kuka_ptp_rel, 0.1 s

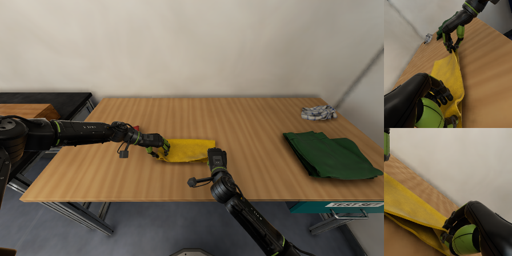R joints 8 16 -39 110 -35 -55 54, 506 -86 838, 56 -1 -83, 83 1 56, 0, tips 18 44 123, 21 58 125, 4 49 127, -13 49 122, -28 51 110. L joints 92 38 -130 78 -9 32 84, 524 146 839, 4 -19 -98, -24 95 -20, 27, tips 14 -26 124, 21 -67 125, 4 -67 125, -12 -67 122, -27 -69 109. Torso joints 429. Base. Head 0 43. Camera 106 1 1403, 73 0 -68, 0 -100 0

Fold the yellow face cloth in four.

R: GRIP(7.2)
R: SET_thumb({thumb_x -0.3, thumb_y -3.6, thumb_z 0.3})
R: SET_index({index_x 0.1, index_y 2.9, index_z 0.4})
R: SET_middle({middle_x 0.3, middle_y 2.2, middle_z -1.0})
R: SET_ring({ring_x 0.0, ring_y 1.9, ring_z -0.1})
R: SET_little({little_x 0.3, little_y -1.8, little_z -0.8})
L: PTP_REL {A1 -0.01, A2 0.10, A3 -0.01, A4 0.07, A5 -0.02, A6 0.00, A7 -0.05}
L: GRIP(33.7)
L: SET_thumb({thumb_x -0.1, thumb_y 2.7, thumb_z -0.2})
L: SET_index({index_x 0.0, index_y -2.8, index_z 0.2})
L: SET_middle({middle_x 0.0, middle_y -2.7, middle_z 0.2})
L: SET_ring({ring_x 0.0, ring_y -3.9, ring_z 0.0})
L: SET_little({little_x 0.0, little_y -2.2, little_z 0.0})
